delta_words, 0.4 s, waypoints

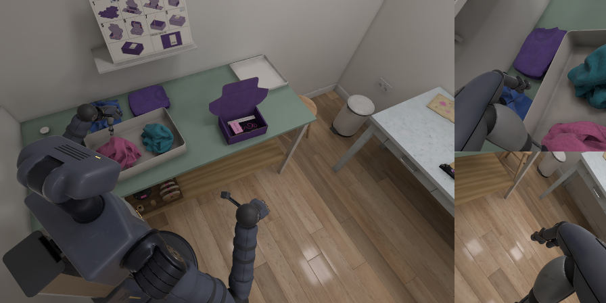R 142 958 298, -11 99 -13, 64 17 75, 96, tips 15 -15 122, 21 106 124, 4 110 124, -12 109 120, -28 107 100. L -483 983 752, 0 100 0, -11 0 -99, 96, tips 15 12 123, 23 -104 125, 6 -106 125, -11 -40 73, -21 -38 72. Base. Camera 2001, 5 85 53, 100 -6 0

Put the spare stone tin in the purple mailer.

R left 1 tipaway 1 tipright 1t500500500i501504498m500500500r500500500 L left 20 ccw 2 close 1t500500500i500498499m500500500r501500494l500498488 B500500500
